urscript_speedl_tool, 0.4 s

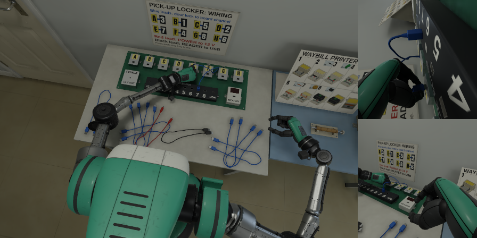R 398 839 258, -58 74 33, 2 -39 92, 12, tips 15 28 125, 15 66 126, 7 43 74, -10 40 66, -21 39 59. L 75 1016 633, 22 54 81, -97 19 13, 2, tips 12 -35 124, 16 -59 126, 6 -45 62, -10 -43 56, -22 -42 51. Base. Camera 1061, 0 95 32, 100 0 0

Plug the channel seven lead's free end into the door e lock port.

speedl(in_tool([0.000, 0.000, 0.000, 0.00, 0.00, 0.00]), a=5) # right
rq_move(224) # right
set_thumb([0.000, 0.000, 0.000]) # right
set_index([0.000, 0.000, 0.000]) # right
set_middle([0.000, 0.000, 0.000]) # right
set_ring([0.000, 0.000, 0.000]) # right
set_little([0.000, 0.000, 0.000]) # right
speedl(in_tool([0.014, 0.012, 0.013, 0.00, 0.00, 0.00]), a=5) # left
rq_move(255) # left
set_thumb([0.000, 0.000, 0.000]) # left
set_index([0.000, 0.000, 0.000]) # left
set_middle([0.000, 0.000, 0.000]) # left
set_ring([0.000, 0.000, 0.000]) # left
set_little([0.000, 0.000, 0.000]) # left
set_base([0.000, 0.000, 0.000])
